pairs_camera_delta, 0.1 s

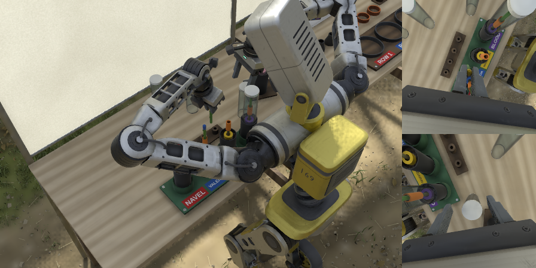R 143 -183 1520, -21 71 67, -51 -66 55, 70. L 30 -82 1352, 21 42 88, 77 49 -41, 10. Base. Camera 1261, -3 -62 -78

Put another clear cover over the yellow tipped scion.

R: position x=+13 y=-1 z=+12 rotation rx=-0.5 ry=-0.9 rz=+0.4 | L: position x=+38 y=-9 z=-12 rotation rx=+0.1 ry=+0.0 rz=+0.0 grip=-1 | base forward=+0 left=+0 turn_left=+0.0
